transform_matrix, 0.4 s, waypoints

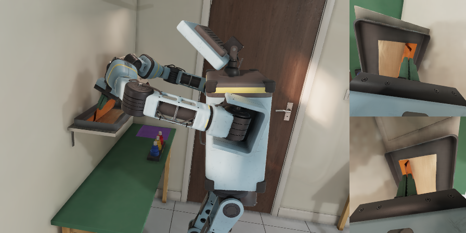R 567 -169 444, 43 -1 -90, -90 1 -43, 2. L 571 19 445, 43 -1 -90, 90 -1 43, 2. Base. Camera 128 1070 804, 9 -94 -33, -99 -12 9
right matrix: -0.014 -0.901 0.434 0.567 -1.000 0.010 -0.012 -0.169 0.007 -0.435 -0.901 0.444; gripper: 0.002
left matrix: 0.011 0.905 0.426 0.571 1.000 -0.008 -0.009 0.019 -0.004 0.426 -0.905 0.445; gripper: 0.002
base: 0.000 0.000 0.000

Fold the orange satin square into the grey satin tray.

right matrix: -0.013 -0.929 0.371 0.548 -1.000 0.010 -0.011 -0.168 0.006 -0.371 -0.929 0.424; gripper: 0.000
left matrix: 0.011 0.931 0.364 0.551 1.000 -0.009 -0.008 0.019 -0.004 0.364 -0.931 0.425; gripper: 0.001
